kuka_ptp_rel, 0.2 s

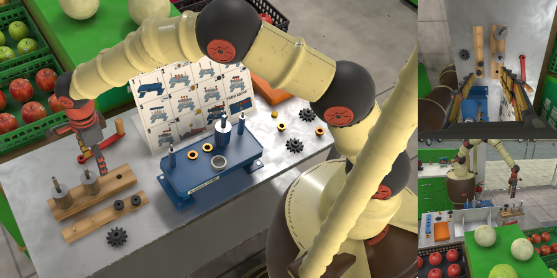R joints -41 34 23 75 0 49 131, 539 443 232, -1 -1 -100, 100 0 -1, 67. Torso joints 312. Base. Camera -171 591 1233, 48 -36 -80, -56 -83 3

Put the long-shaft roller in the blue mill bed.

PTP_REL {A1 -1.43, A2 6.79, A3 -2.94, A4 -7.79, A5 -0.02, A6 4.15, A7 2.17}
